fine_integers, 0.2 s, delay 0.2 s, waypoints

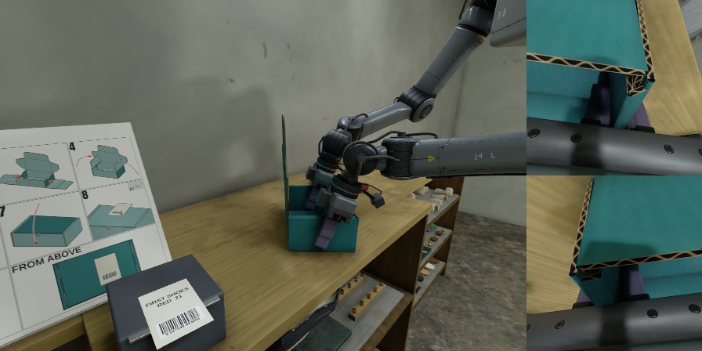R 514 -45 25, 35 5 -94, -25 97 -4, 16. L 456 190 33, 34 11 -93, -24 97 3, 14. Base. Camera 416 756 349, 29 -92 -28, -95 -30 -1
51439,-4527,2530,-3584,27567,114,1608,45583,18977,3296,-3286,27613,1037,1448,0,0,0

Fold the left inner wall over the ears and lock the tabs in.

51261,-4726,1748,-3519,27562,-247,1114,45530,19109,2406,-3208,27652,1494,1166,-13,10,5
